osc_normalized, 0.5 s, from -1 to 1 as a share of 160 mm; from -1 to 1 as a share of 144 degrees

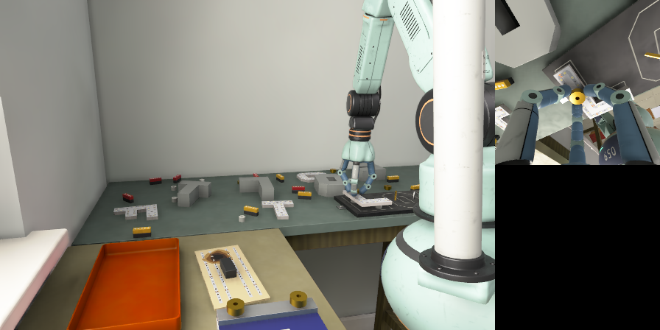R 289 -217 51, 0 0 -100, -100 9 0, 24, tips 0 -20 146, 17 10 146, -18 10 146. Base. Camera -205 687 381, 70 -66 -25, -69 -73 0

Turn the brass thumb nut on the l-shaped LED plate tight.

[0.000, 0.000, 0.000, -0.001, 0.001, 0.414, 0.55, 0.000, -0.014, 0.000, 0.013, 0.007, 0.000, -0.006, 0.002, 0.000, 0.000, 0.000, 0.000]
